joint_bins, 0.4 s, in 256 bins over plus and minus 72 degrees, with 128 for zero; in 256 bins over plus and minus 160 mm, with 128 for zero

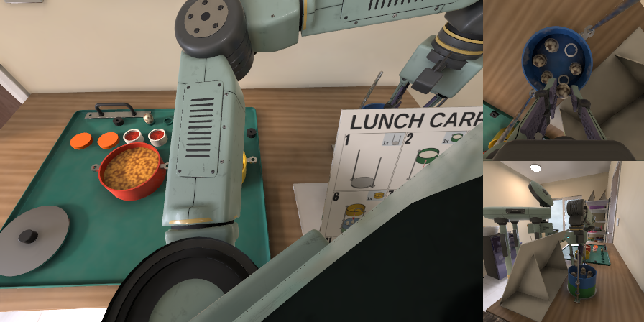R joints 28 114 74 95 65 102 132, 307 -474 134, 0 0 -100, -99 -17 0, 24. Torso joints 618. Base. Head -33 55. Camera 217 -39 437, 48 -31 -82, -54 -84 0

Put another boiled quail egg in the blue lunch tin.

127 125 131 133 131 124 126 48 128 128 128 128 128 128
